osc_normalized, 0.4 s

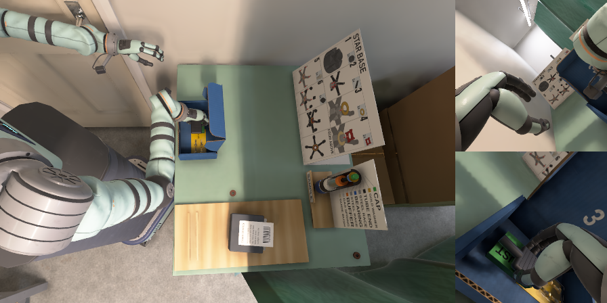R 411 -202 38, 0 0 -100, 56 -83 -1, 37, tips 12 13 104, 18 62 105, 3 62 106. L 459 -18 219, 34 -58 -74, -39 63 -67, 43, tips 12 -11 104, 18 -67 106, 4 -67 105. Base. Camera 130 -450 930, 26 9 -96, 53 -85 7

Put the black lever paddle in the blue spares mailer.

[-0.004, -0.008, -0.009, 0.000, 0.000, 0.000, 0.44, 0.000, 0.000, 0.000, 0.000, 0.000, 0.000, 0.000, 0.000, 0.000, 0.000, 0.000, 0.000, 0.000, 0.000, 0.000, -0.06, 0.000, 0.000, 0.000, 0.000, 0.000, 0.000, 0.000, 0.000, 0.000, 0.000, 0.000, 0.000]
